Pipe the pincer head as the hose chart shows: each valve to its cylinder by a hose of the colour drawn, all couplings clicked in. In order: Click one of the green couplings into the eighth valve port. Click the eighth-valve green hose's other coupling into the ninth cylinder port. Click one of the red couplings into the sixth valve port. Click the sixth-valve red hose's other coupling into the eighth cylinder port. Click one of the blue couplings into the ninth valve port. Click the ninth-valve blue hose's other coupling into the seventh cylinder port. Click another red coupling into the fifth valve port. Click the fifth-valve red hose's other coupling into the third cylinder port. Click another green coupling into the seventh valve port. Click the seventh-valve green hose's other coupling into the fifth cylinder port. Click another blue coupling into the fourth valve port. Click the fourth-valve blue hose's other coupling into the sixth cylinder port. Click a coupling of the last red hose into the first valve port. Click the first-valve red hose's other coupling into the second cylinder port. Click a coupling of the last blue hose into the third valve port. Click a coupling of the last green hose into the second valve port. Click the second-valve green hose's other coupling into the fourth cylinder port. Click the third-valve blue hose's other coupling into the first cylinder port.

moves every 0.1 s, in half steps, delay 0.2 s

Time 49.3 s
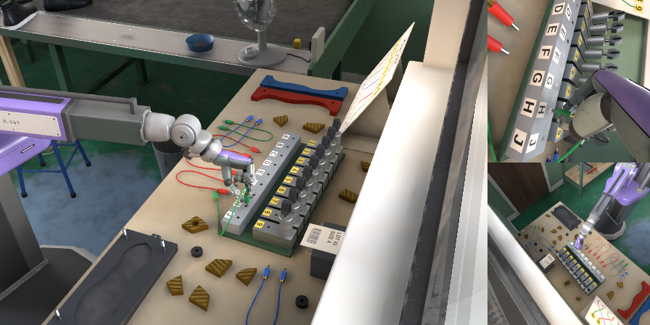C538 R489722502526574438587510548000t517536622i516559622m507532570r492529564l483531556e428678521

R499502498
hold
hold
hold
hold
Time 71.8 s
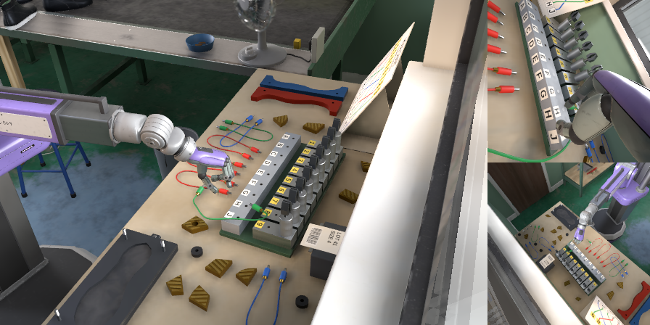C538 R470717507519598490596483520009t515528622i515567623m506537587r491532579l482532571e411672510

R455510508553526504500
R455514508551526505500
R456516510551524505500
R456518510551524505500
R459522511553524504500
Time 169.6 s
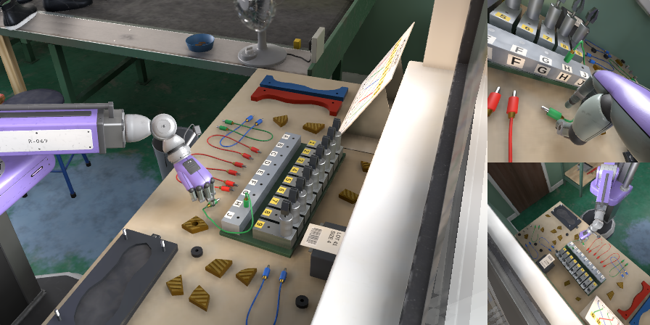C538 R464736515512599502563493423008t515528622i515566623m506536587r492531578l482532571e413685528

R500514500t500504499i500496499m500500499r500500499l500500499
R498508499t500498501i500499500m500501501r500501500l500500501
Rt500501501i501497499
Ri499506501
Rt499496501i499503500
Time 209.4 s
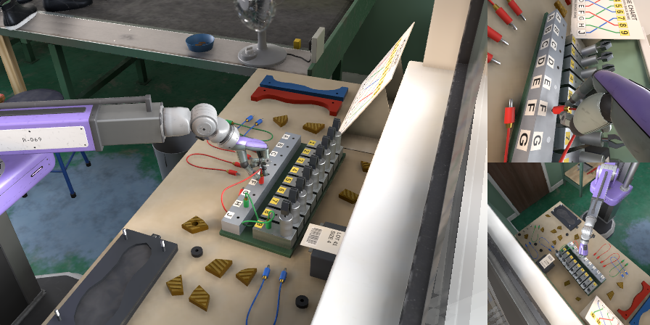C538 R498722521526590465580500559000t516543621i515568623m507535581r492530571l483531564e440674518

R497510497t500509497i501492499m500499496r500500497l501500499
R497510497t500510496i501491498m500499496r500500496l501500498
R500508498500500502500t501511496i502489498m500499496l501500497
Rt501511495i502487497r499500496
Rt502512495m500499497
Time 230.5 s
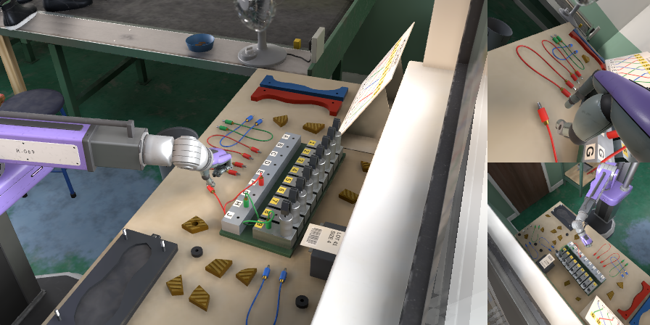C538 R468727527504599514545486588009t515528622i515567623m506536587r492531578l482532570e432679496

R503492477527534537500
R501494477527534535500
R501498479526532533500
R502500481524530533500
R502500481522528532500
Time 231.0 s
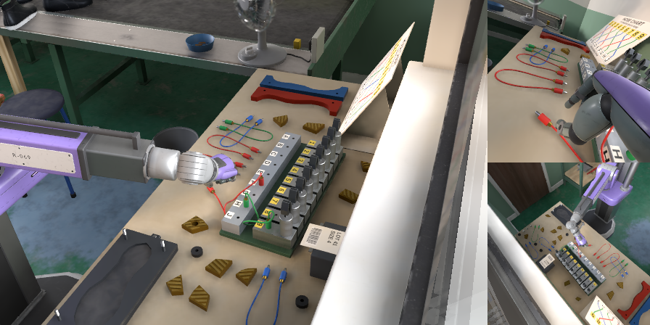C538 R468726523480589541575487565009t515528622i515567623m506536587r492531578l482532570e435683487

R500502484521528528500
R499504486518524525500
R497506488516520523500
R498506490515518519500
R498508492511514514500
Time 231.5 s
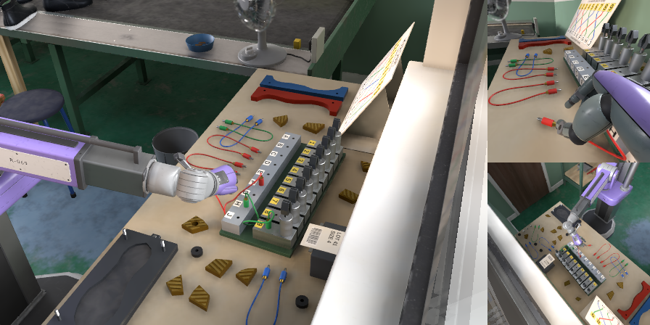C538 R468726520472576558588496548009t515528622i515567623m506536587r492531578l482532570e435688480

R499504496506508509500
hold
R498498499
hold
hold
R489522523504494493500
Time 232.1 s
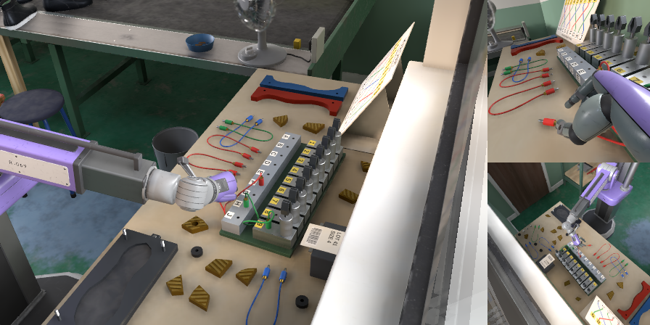C538 R468727519470571564591500542009t515528622i515567623m506536587r492531578l482532570e434690479

R480542546507488486500
R478546548506490488500
R481536535t500502500i500498500
R487528522t500504499i500496499m500500499
R491522512t500509498i501491499m500499497r500500497l501500498
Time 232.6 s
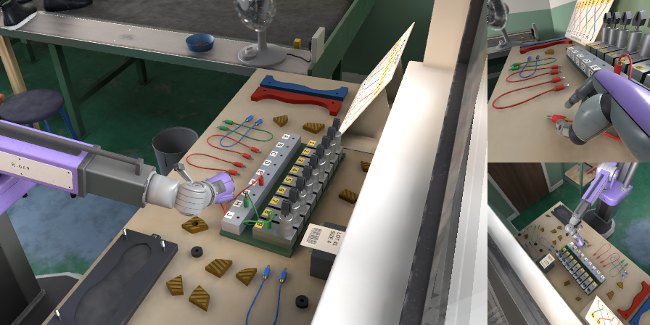C538 R465736528471571565588493547008t515528622i515567623m506536587r492531578l482532570e432699485

R495520505t500501500i500501500m500500499r499500500l500500501
R496518501t500504499i500497500m500499499r500500499l500500499
R498514499t499506498i501492498m500498496r500499496l501500497
R498508500t498512496i503484496l502499496
R498492500i502484496m501498496r500499496l502500496
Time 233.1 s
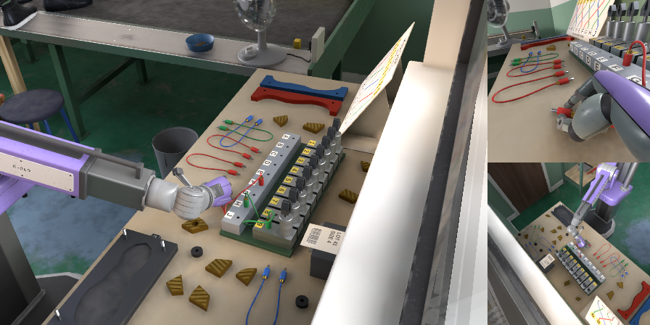C538 R464740529471570565588493547000t519536620i516563622m506535585r492531576l482532569e431702486

R498470500m501499496r500499496l502500496
R500442498495500497500t498511496m500499496r500499496l501500496
R501424496488498491500t499508498i501492498m500499496r500499496l501499496
R504414493475494481500t500504499i501496499m500499496r500499496l500499496
R506418492467494475500t501506498m500499496r500499496
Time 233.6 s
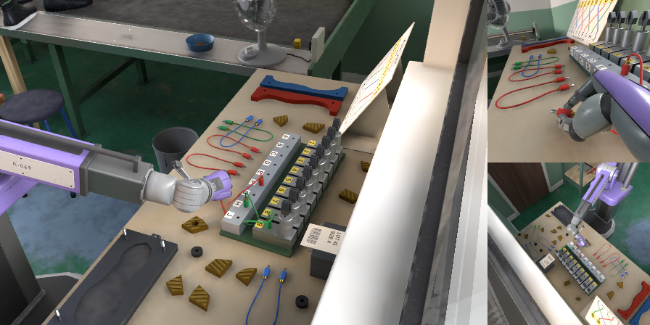C538 R464731529473574562588492547000t517536621i516560622m507533578r492529571l483531562e430693487

R504446493475496481500t501507497i501493498m500499496r500499496l500500498
Rt501506498i500494499m500500496r500500496l501501498
R500496498t500504499i500495499l501501500
Rt501504499m500501499
Rt501506499i501494499r499501499l500500502
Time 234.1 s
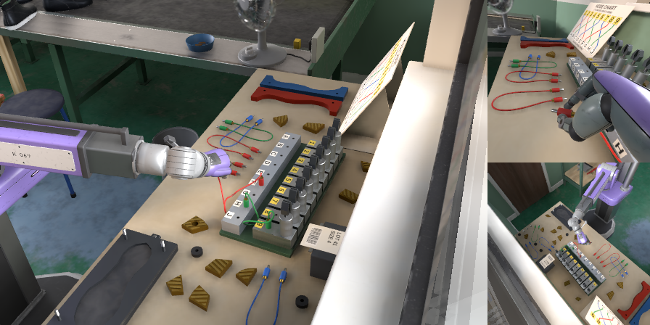C538 R466720528481586548585490552000t517537621i516562622m507532572r492528566l483531557e428680490

Rt501508498i501494499m500500501
hold
hold
hold
hold
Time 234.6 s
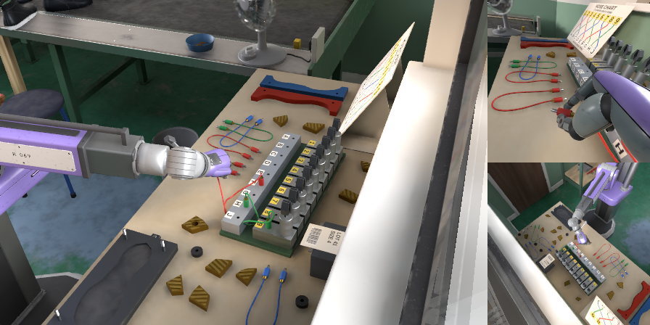C538 R466720528481585548585490551000t518536621i516561622m507533573r492529566l483531558e428680490

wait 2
R508474492482496486500
R517450484463492474500
R525438476453492466500t501508497
R531444472453492466500
R539450466453490466500t502510496i501492498m500500499r500500497l501500500
R546456459451490466500t501512496i501490498m500500498
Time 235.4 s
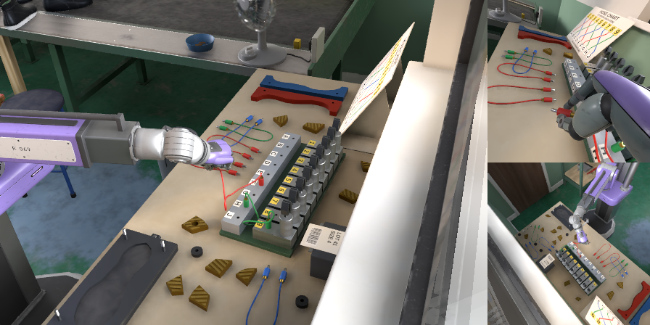C538 R470712523495597526581489558000t518537621i516561622m507533573r492529566l483531558e427666495

R554460450451492464500t501513495i501488497l501500499
R560464447453492464500t501514494i502486496m500500498
R566474441453490466500t501515493i502485496
R571486436451490466500r500500498
R573504434451492464500
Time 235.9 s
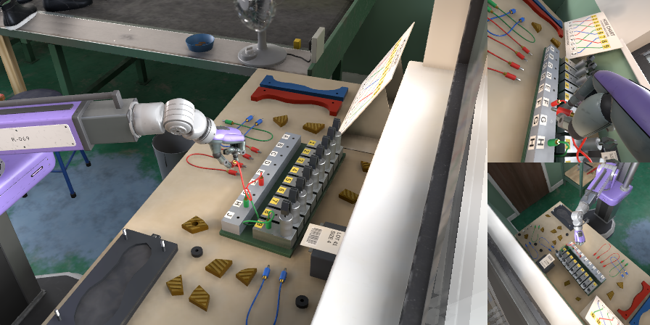C538 R487701509527595482572493569000t519538621i516561622m507533571r492529565l483531557e431657498

R569524437453492466500i502486496
R560550447460492470500
R548566458468494477500
R531570472480496486500
R516564482
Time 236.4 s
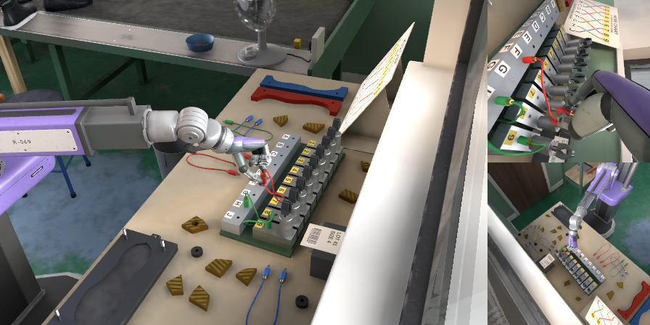C538 R503707495549575456566501575000t520538621i516561622m507533570r492529564l483531557e437669497

R508552490
R503540495500500498500t500512495i502488497
R500520498t499507497i501492498
R498506499t498506498i501494498m500500501
Rm500500502r500501499l501500502
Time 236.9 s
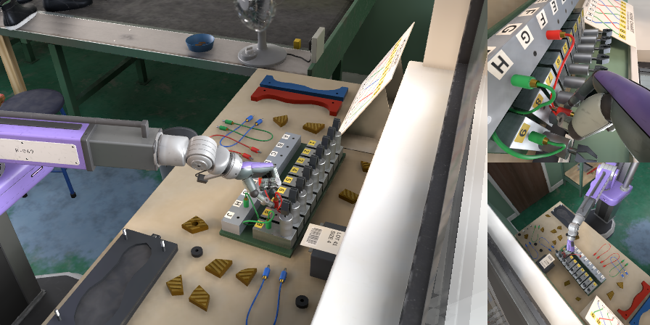C538 R507720492553569452565503576000t520538621i516561622m507533570r492529564l483531557e439680496

Rt499506498r500501500
Ri501493499m500500502l500500503
hold
R498504500496500499500
R496508501491500496500
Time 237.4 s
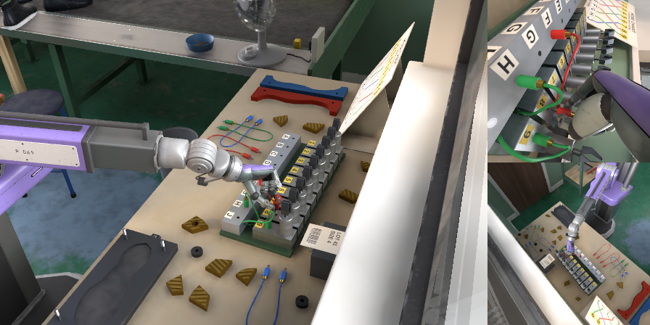C538 R507720492553569452565503576000t518537621i516562622m507533573r492529566l483531558e439680495

R496508501491500496500
R498506499
R500506498
R500504498
R498502499
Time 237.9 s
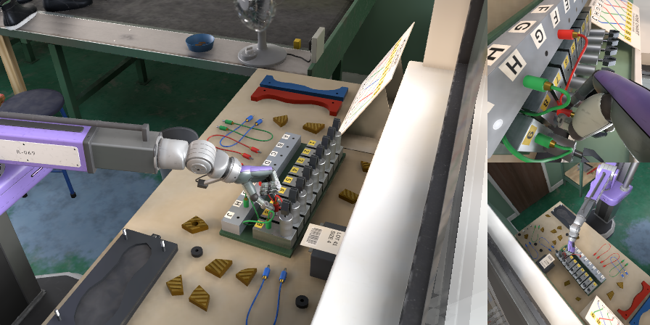C538 R507722492555566448565505576000t518537621i516561622m507533573r492529566l483531559e439683497

R498502499
hold
Rt498505498i501492498l501500501
Rt498507498i501491498
Rt498505498i501492498m500500499r499500498l501500500
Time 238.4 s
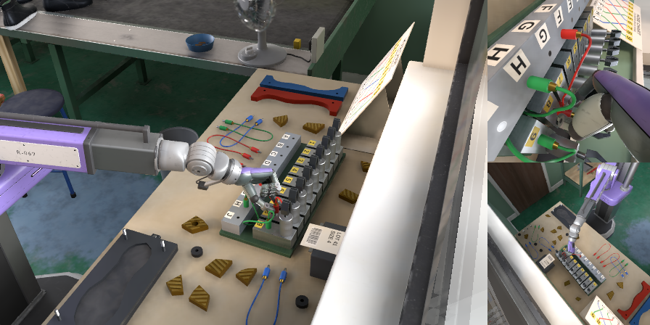C538 R507723492555566448565505576000t518537621i516561622m507533573r492529566l483531559e439683497

hold
Rt499506498r499500499l501500501
Rm500500501
R498500499
R498502499
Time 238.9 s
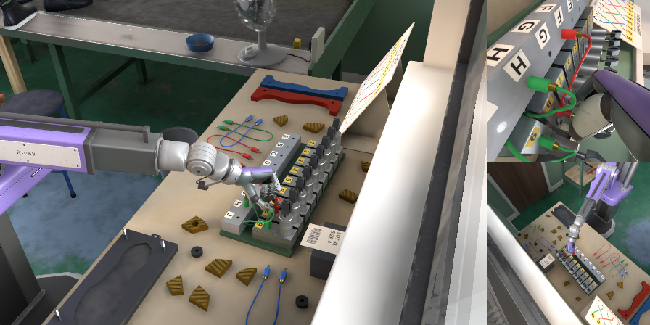C538 R507723492555566448565505576000t517536621i516560622m507533572r492529565l483531558e439683497

R498504499t499507498i501492498
R497504497t500509497i502490497m500500499r500500498l501500500
R497506497t501511496i502489497m500500498
R497506497t501512496i502487497l501500499
R499508496t501513495i502485496m500500498r500500498
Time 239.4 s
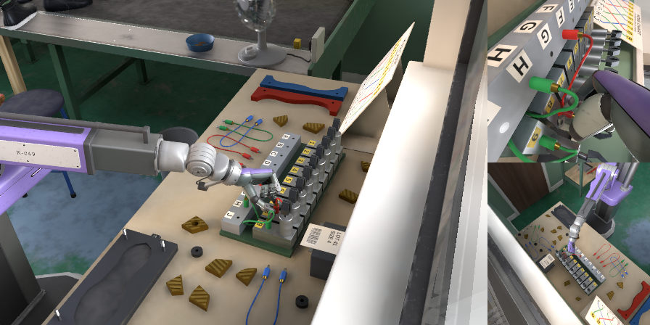C538 R507724492555566448565505576000t515536621i516560622m507533573r492529565l483531558e439684497

R499508496t502514494i503483495
Rt502515494
Rm500500499
hold
hold
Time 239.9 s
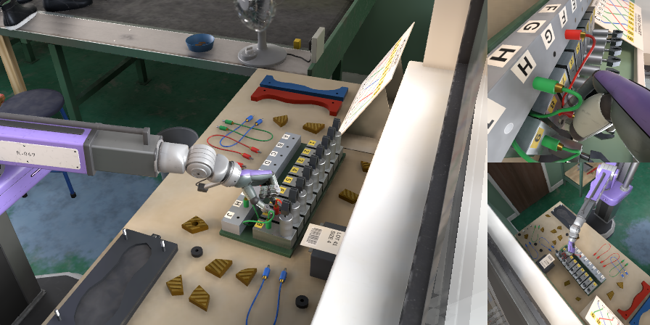C538 R507725492555566448565505576000t515537621i517560622m507533571r492529564l483531557e439685497

R498502499t502516494i502482494
R498500500
R498498500500502502500t501511496i502487497m500500503r499500502l500500502
R498498499503502503500t501501499i501497499m500501510r499500503l500501509
R499494496505502505500t500495501i499504501m500502510r499501511l500500508
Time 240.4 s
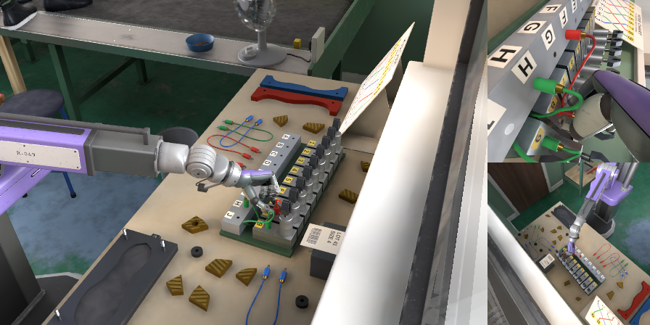C538 R507725492554566448565505575000t515537621i516560622m507533570r492529565l483531557e439685497

R501490496510502508500t500494501i499505501m499502512r500501507l500502510
R503484493520504516500t500494501i499505501m499503508
R503478493531504526500t500497500m499502506r500501503l500501505
R504474491533506529500i500501500r500501503l500501502
R504474491533506525500t500504500i500498500r499501503l500500502
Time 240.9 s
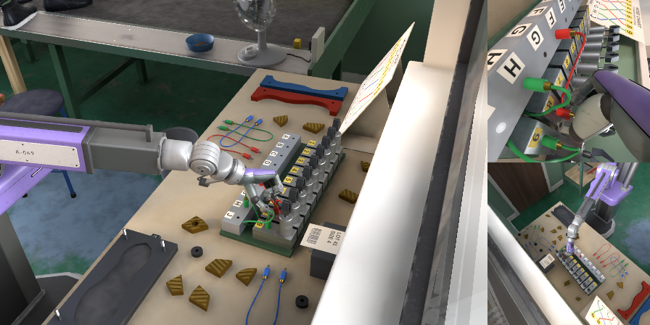C538 R507723491545578457567503574006t515530622i515566623m506536586r492530575l482532569e443679493

R503482493525504519500t500503500i500499500
R499488496515502513500t501507498i501495499m501500499r500500499l501500500
Rt500501500i500501500m501500500r500500501l501500501
Rt499504500i500498500r500500501
Rt499502501i499502501m500500501r500500501
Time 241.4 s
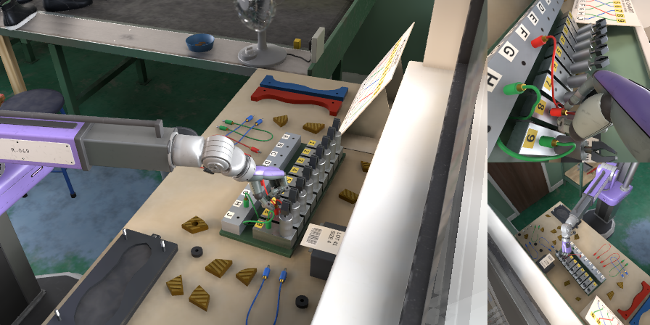C538 R508720491531591471569500572000t516535621i516562622m507536586r491531578l482532570e450672487

Rt500504500i500499500r500500499
Rt500504500i500498500r500500499
Rt500505500i501495499
Ri501495499
Rt500505499
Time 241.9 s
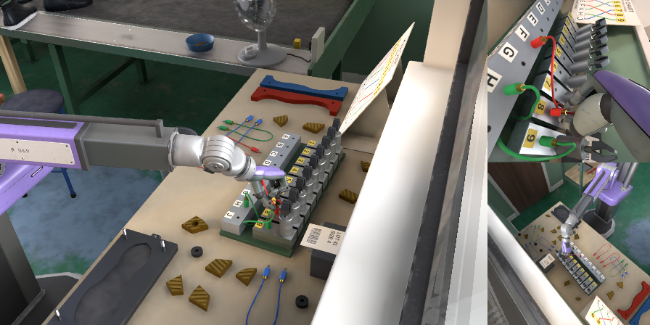C538 R508720491531591471569500572000t515539622i516561622m507536587r491531578l482532571e450672487

Rt501507497i501496499m500499498r500500499l501500499
Rt501513494i501490498m500498496r500499496l501500497
Rt502518491i502484495m500498496l502499496
Rm500498496r500499496l502499496
Rt502518492i503483494m500498496r500499496l502500496
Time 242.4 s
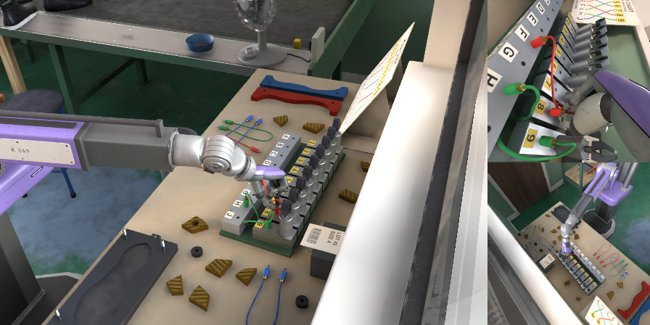C538 R508720491531591471569500572000t515541622i516559622m506536586r492531576l482532568e450672487

Rm500498496r500499496l502499496
Rm500498496r500499496l501499496
Ri503484495m500498496r500499496l501499496
hold
R500500498m500499496r500499496l500500498
R500508498t501514495i501488497m501499496r500499496l500500498
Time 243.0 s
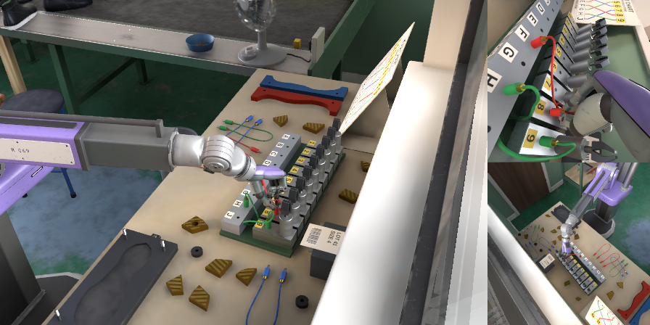C538 R508720491531590471569500572000t515541622i517559622m506535582r492529570l484530561e450672487

R500514498t501510497i500493498m501499496r500499496l500501498
R498518499t501512496i500491497m501499496r500500496
R497520497t502514495i501489497m500499496l500501499
R497524497t502510497i501493498m500499496l501501500
R499526494r500501500l501500503
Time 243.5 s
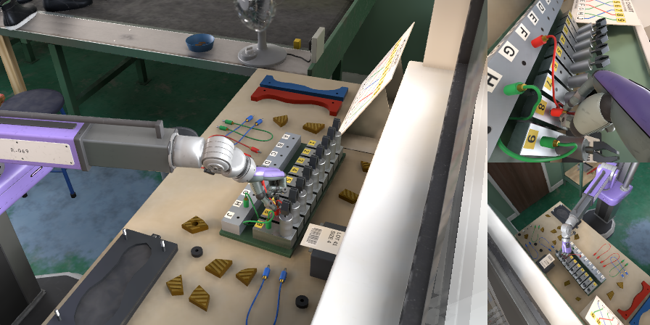C538 R508721491531590471569499572000t514541622i516560622m507535578r492528565l483531557e450674487

R499528494500500502500m500498498r500501502l500500505
Rm500499500r499501503l500500506
Rm500499501r499501502
Rr500500501
Rm500499501r500500501l501501503
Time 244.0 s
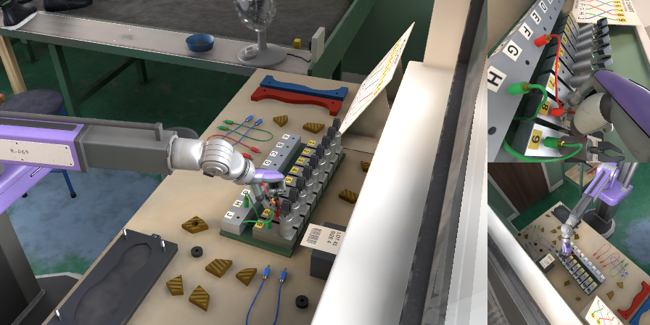C538 R507722491532590471569499572000t513542622i516561622m506534578r492530571l483531563e450675486

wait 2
R501510498
R504502499t502506498i501493498m500500501l500500501
R504500499t500502499i500498499l500500501
R501500498t500500499i500501500m500500499r500500499l500500499
R500498498i500502500m500500499r500500499l501500500
R500492498t499500500r500500499
